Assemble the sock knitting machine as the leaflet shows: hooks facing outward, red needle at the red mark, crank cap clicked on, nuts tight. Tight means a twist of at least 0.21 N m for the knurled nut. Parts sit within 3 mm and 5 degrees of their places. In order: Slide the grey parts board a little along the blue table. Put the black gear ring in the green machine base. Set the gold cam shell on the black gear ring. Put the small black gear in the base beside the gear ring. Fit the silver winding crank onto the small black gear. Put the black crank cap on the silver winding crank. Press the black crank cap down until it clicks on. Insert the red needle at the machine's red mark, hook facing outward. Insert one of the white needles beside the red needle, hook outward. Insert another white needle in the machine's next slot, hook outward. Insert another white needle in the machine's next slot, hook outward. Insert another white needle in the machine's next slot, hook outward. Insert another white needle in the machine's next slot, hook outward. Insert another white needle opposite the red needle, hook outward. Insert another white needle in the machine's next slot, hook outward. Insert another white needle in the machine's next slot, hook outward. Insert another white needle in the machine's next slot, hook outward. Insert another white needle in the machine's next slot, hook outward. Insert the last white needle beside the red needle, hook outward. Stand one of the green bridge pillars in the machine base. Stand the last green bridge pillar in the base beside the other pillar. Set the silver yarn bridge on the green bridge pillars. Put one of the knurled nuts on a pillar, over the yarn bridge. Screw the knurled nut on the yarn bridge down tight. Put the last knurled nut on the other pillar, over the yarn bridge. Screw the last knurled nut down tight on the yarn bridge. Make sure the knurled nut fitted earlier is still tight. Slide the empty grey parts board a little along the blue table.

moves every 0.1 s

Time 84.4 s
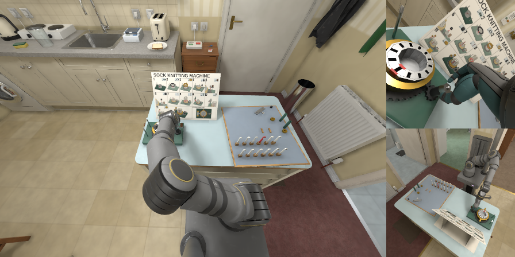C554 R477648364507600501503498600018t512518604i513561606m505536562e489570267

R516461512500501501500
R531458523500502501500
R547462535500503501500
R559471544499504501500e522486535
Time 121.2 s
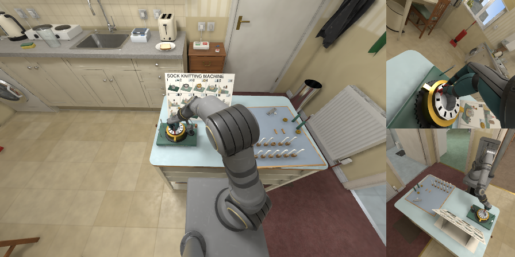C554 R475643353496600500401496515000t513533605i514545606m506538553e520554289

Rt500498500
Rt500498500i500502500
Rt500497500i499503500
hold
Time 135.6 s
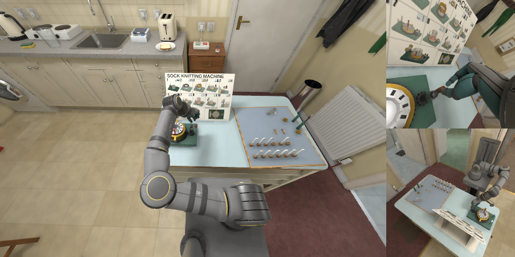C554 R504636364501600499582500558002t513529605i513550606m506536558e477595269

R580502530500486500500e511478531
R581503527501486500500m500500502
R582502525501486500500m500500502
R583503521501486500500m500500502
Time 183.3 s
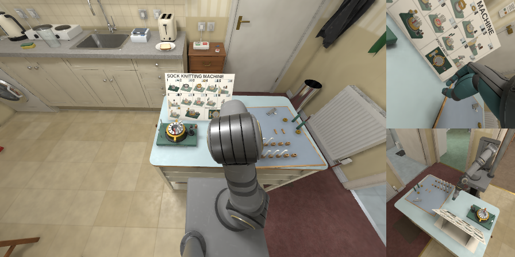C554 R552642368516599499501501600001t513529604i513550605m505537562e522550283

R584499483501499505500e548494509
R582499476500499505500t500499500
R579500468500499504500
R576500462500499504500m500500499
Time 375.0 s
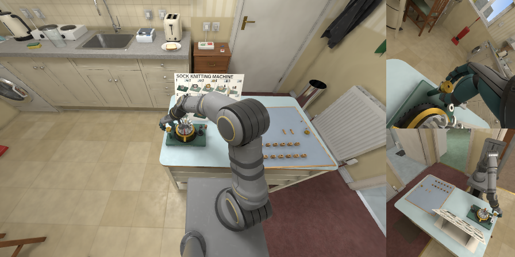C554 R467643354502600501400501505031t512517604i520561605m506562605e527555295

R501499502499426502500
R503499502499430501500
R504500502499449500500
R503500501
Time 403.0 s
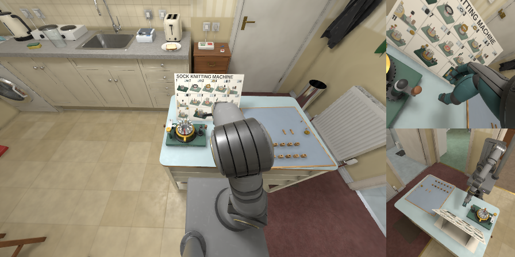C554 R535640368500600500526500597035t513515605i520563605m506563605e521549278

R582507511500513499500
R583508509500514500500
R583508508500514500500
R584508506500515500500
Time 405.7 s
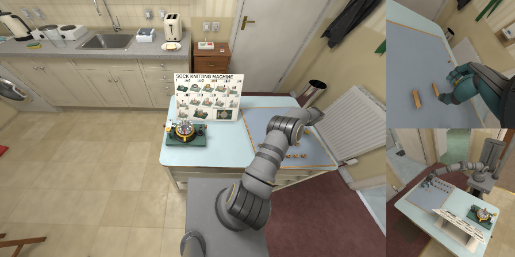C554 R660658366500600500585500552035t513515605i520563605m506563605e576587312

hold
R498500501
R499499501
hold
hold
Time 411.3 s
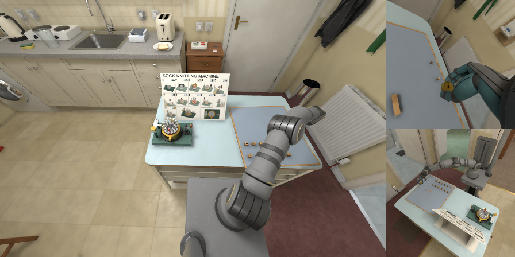C554 R659657367500600500585500552021t513522605i520555606m506557606e575585311

B501542500
B501553501
B501560501
B501562500
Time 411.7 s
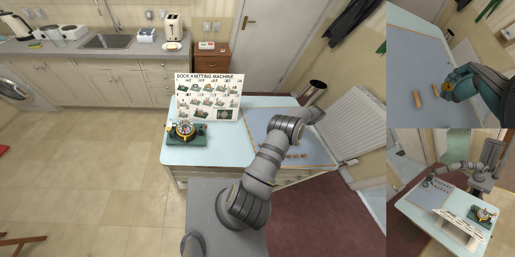C554 R660656367500600500585500552021t513522605i520555606m506557606e578585311

B501559500
B501553501
B501543501
B500530500
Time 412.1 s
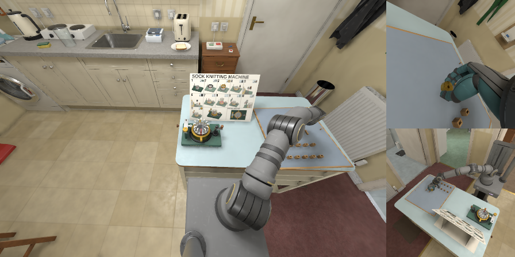C554 R660656367500600500585499552021t513522605i520555606m506557606e578585311

B500514500
hold
hold
hold
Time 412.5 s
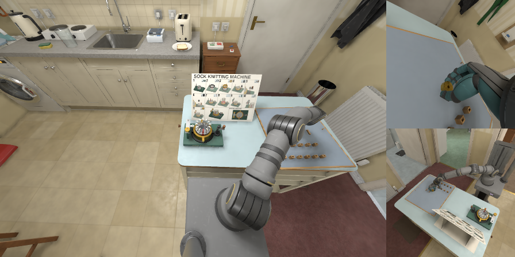C554 R660656367500600500585500552021t513522605i520555606m506557606e575585311

hold
R493498500500496500500
R487498500500492500500
R480496500500488500500
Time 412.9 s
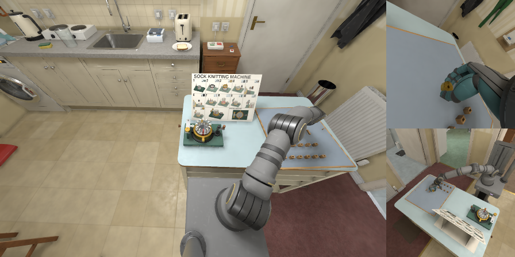C554 R657656367500600501582500557021t513522605i520555606m506557606e575583311

R475496500500484500500
R461494501500476500500
R446492501500466500500
R430488503500457500500
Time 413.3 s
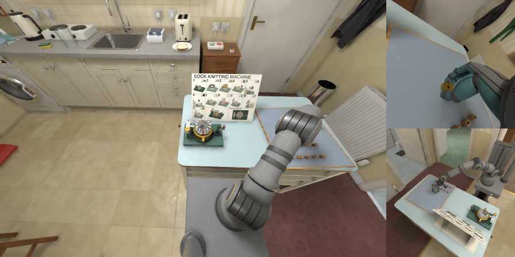C554 R644655367500600501564500577021t513522605i520555606m506557606e574573305

R422486503500452500500
R418485504500449500500
R417485503500448501500
R417486503500448501500
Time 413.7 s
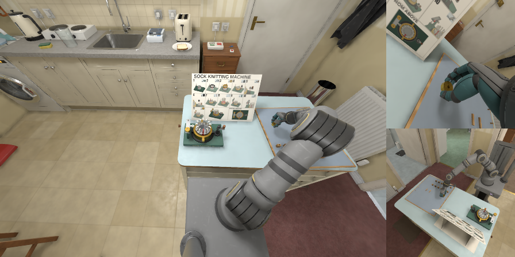C554 R618650368501600500513500599021t513522605i520555606m506557606e574563293

R418486502500448501500
R418487502500448501500e490491496
R418487502500448501500
R417487503499448501500
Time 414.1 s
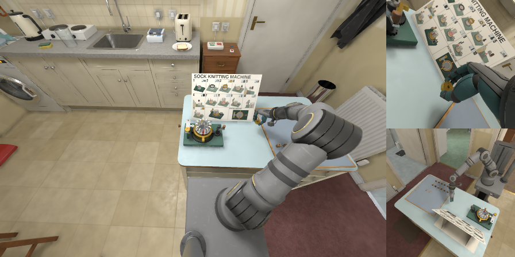C554 R592646369501600501456500590021t513522605i520555606m506557606e571559289

R417487502499448501500
R417487502499448501500
R418488502499449501500
R418488502499449501500
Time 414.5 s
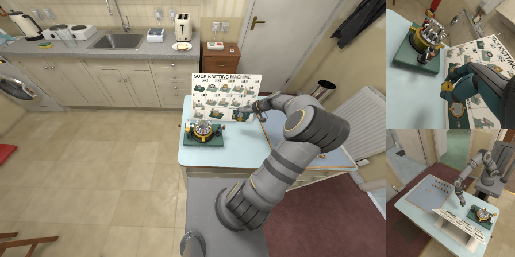C554 R565642370500600500414500551021t513522605i520555606m506557606e567558293

R418488502499449501500
R418487502500449501500
R418487502500449501500
R418487502500449501500
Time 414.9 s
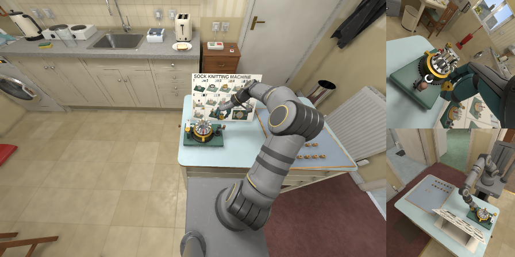C554 R538638371500600500400500496021t513522605i520555606m506557606e562562301

R419487502499449500500
R419488502500449500500
R420489502500450500500
R422493502500452500500
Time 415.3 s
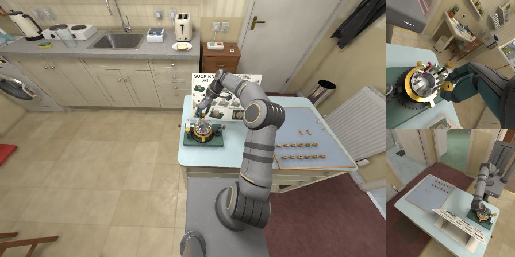C554 R512634371500600500419500442021t513522605i520555606m506557606e552571313

R429499502500456500500
R447509501500467500500
R466516500500479500500
R484514500500490500500
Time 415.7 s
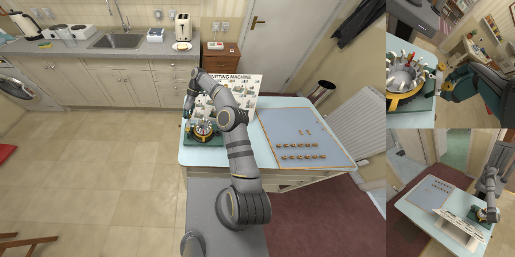C554 R495637372500600499445499416021t513522605i520555606m506557606e535586322

R494508500
hold
hold
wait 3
R502499499
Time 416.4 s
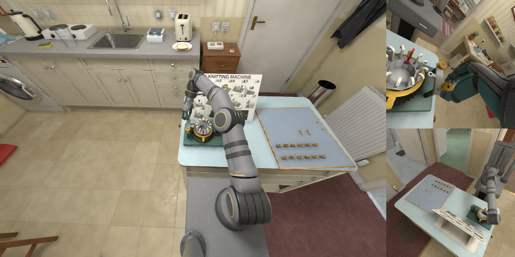C554 R494638372500600499447499415021t513522605i520555606m506557606e532589323

hold
hold
R501499500
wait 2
R501500500499500500500
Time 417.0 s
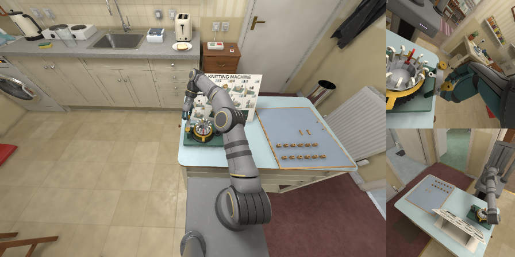C554 R494638372500600499447499415021t513522605i520555606m506557606e533588323

R501501499498500500500
R501502499
R501503499498500500500
R501503499
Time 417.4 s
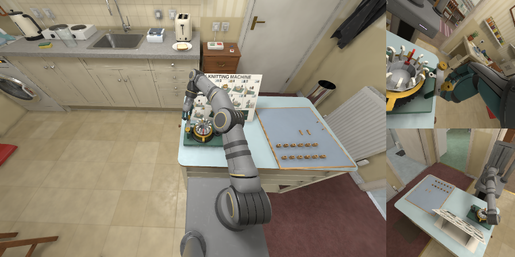C554 R494639372500600497447498415021t513522605i520555606m506557606e532590323

R501503500
R501503500
R501503500
R501504500
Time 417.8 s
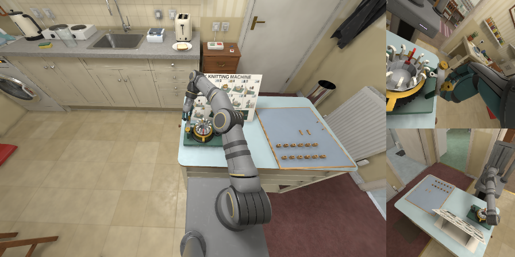C554 R494640372500600497447497416021t513522605i520555606m506557606e532590324

R501504500
hold
hold
hold
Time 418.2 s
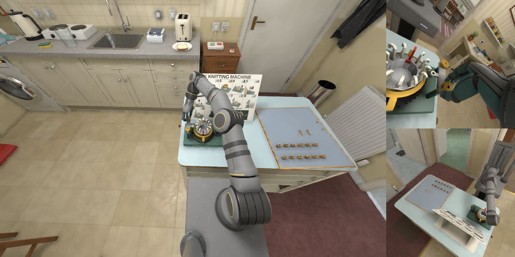C554 R494641372500600497447497416021t513522605i520555606m506557606e532591324

hold
R501501499
R501503499t501513497i499491497m499493497
R501503500
R501503500500502500500
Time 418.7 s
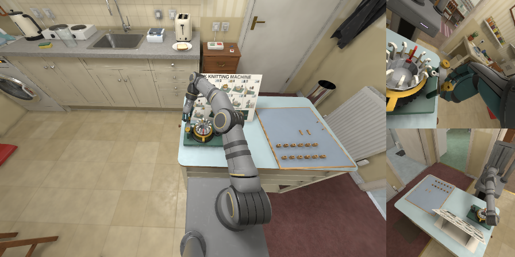C554 R494642371500600497447497416021t513522605i520554605m505556605e533591324

R500501500500511500500
R500500500500525500500
R500499500501543500500
R500499500500559500500
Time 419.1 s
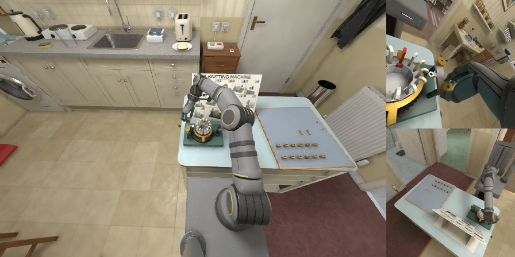C554 R494643371500600497424498435021t513522605i521555605m505556605e538584322

R500499500500570500500i498492498m500495499
R500499500500575501500
R500499500500576501500
R500499500500576500500t500513497i499494498m500497499
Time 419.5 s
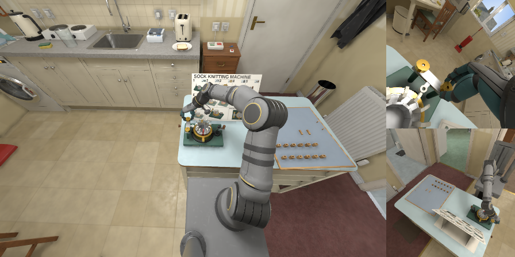C554 R493643371498600498401498512021t513521605i520554605m505555605e548565309

R500500500500576500500t500512497i499495498
R501501500500573500500t501511497i499496498m500498499
R501500500501563500500t502510498i499497499m500498499
R500499501501550500500t503512497i499495499m500496499
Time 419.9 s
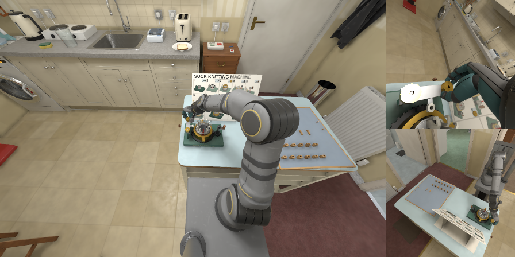C554 R494643372498600499439499579021t512522605i520555605m505557605e540553295

R500499501501541500500t503514497i499492498m500494498
R500500501501536500500m500493498e455497477
R499500501501536500500
R499500501501536500500e450506478
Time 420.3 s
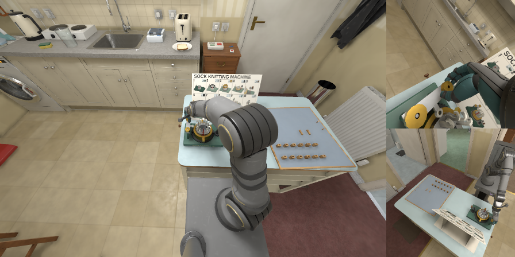C554 R494643372497600501477499597021t512522605i521555605m505556605e526551287

R499499501501537499500
R500499502501539498500e448516479
R500499502501548498500
R500499502501559498500
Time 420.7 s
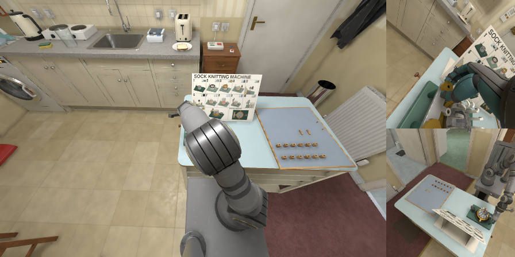C554 R494643372497600501525500597021t513522605i521555605m505556605e510555280

R500498502501569497500
R500498502501573497500
R500499502501575498500t502513496i499494498m500496498
R500499501500575498500t502512497m500497499
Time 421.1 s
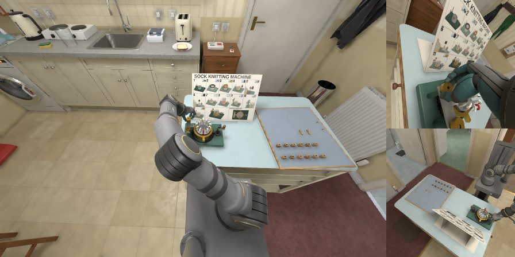C554 R494643373499600503588499548021t511520605i520553605m505555605e493570282

R500499501500575498500t503512497i499496499
R500500500499573499500t504515497i499496499m500496499
R501501499498556499500t504515496i499495499m500494498
R501500498498533499500m500492497
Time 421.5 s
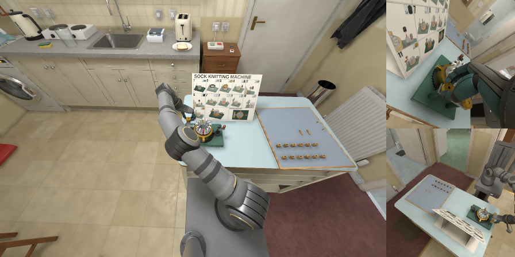C554 R494643373502600503597499475020t512523605i520553605m505557606e493587300

Rt503512497m500492497
Rm500493497
Rt501508498i499496499m500495498
Ri499497499
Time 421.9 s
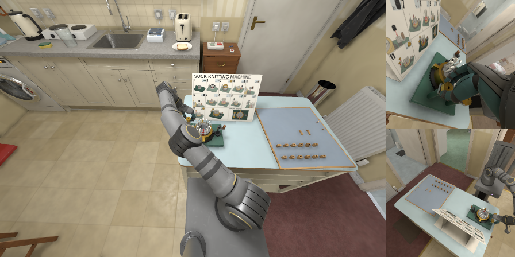C554 R494643372503600501595498469021t514522605i520554605m505557606e495590304

R500500499499497500500t500505499i499498499m500497499
R500500499499490500500t500501500i500499500m500499500
R500500499499476501500t500499500i500501500m500501500
R500500499499457501500t500499500i500501500m500501500
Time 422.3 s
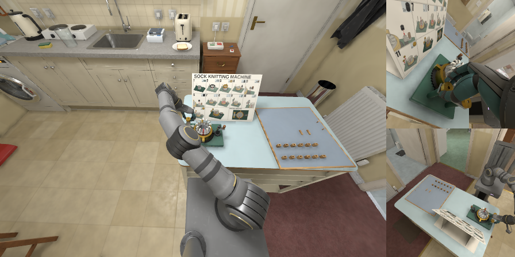C554 R494643372502600501599498483023t514521605i521555605m505558606e493588301

R500499499499439501500t500498500i500502500m500502500
R500499498499428501500t500498500i500502500m500503500
R501499498499424500500t499496500i500505500m500504500
R501500498499423500500t499498500m500502500
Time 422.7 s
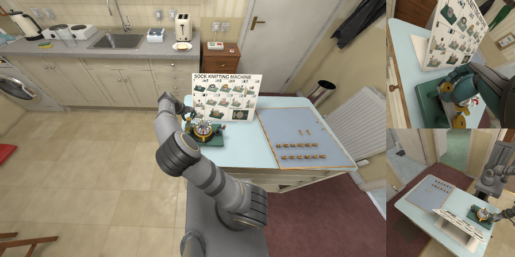C554 R494642372500600500583500556030t514518605i521559605m505562606e492573285

R501500498500422499500
R500501498500422500500
R500501498500426500500
R500499499501436501500
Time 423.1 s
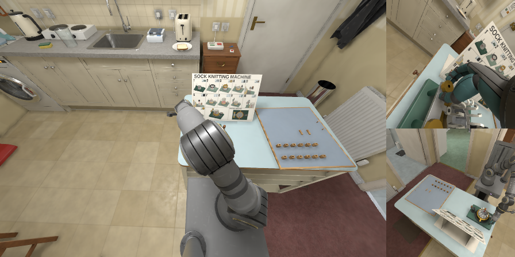C554 R494644372500600498513502599031t513518605i520561605m505562606e507556281

R501497500502447501500e561479520
R501495501502454501500
R502496501502456500500e551495521
R502496502501455500500e550500523
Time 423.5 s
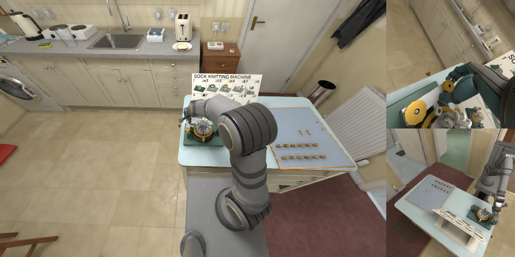C554 R494644371501600499461502592031t513518605i520561605m505562606e526551288

R501496502501454501500e546505524
R500496502501449502500e543511528
R500496502500441502500
R500496502500432503500
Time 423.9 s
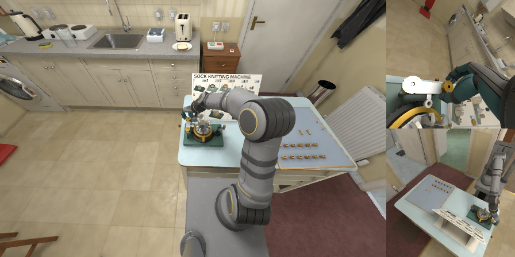C554 R494643371502600500416502555031t513518605i520561605m505562606e539554296

R501497502500426502500
R502498502500423502500
R502499502500422502500
R503500501499423501500
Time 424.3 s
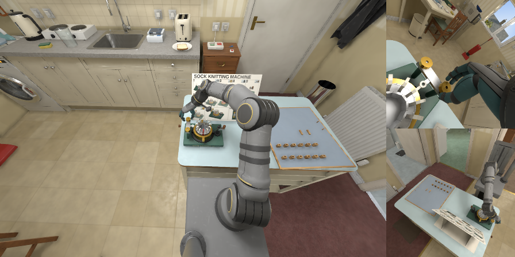C554 R493642372500600501404500473031t513517605i520561605m505562606e544567311

R503501501499423500500
R503502500499432500500
R503502500499454499500
R502501499
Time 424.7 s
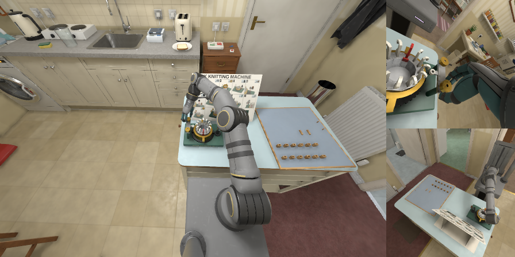C554 R494643372500600500443500418031t513517605i520561605m505562606e535586322

hold
R501500499500498500500
hold
hold
R501499500500502500500t499504500i500498500m500497500
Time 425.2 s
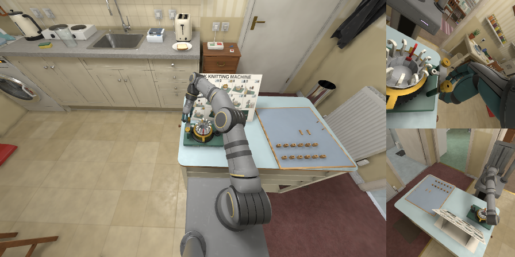C554 R494643372500600500446500416031t513518605i520561605m505562606e533588323

R501499500500504500500t499507500i500495500m500494500
R501499500500506500500m500494500
R501500500500511500500t500502499i499499500m500498499
R501500500500528500500t501506498i499497499m500497498
